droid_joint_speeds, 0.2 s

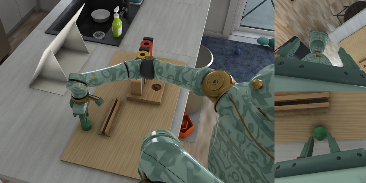R joints 58 64 -47 71 -145 114 -8, 476 -533 977, -1 1 -100, 48 88 0, 38. L joints 135 15 -101 81 -93 119 -156, 436 49 1297, 0 0 -100, 0 -100 0, 110. Torso joints 381. Base. Camera 599 312 1983, -28 -64 -71, -92 40 0

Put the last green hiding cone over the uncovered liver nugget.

[-0.06, -0.02, 0.01, -0.03, 0.02, -0.08, 0.03, 0.65, 0.00, 0.00, 0.00, 0.00, 0.00, 0.00, 0.00, 0.00, 0.000, 0.000, 0.000, 0.00]
